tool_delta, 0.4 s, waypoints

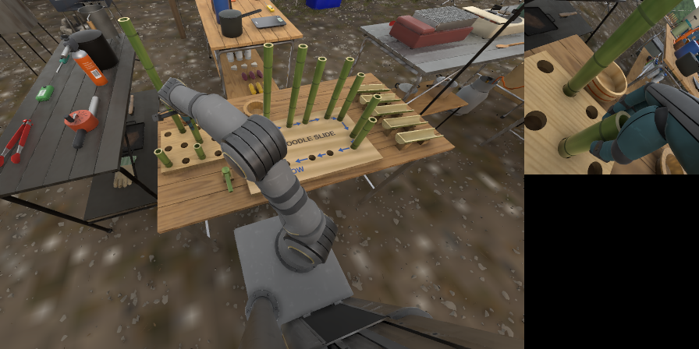R -267 468 509, 0 100 0, -29 0 96, 24, tips 13 20 105, 18 57 106, 4 57 105. Base. Head -17 59. Camera 592, 0 86 52, 100 0 0

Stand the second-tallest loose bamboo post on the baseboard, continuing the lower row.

R500500500500500500483t501514496i500492498m500497499 B500500500 E501500
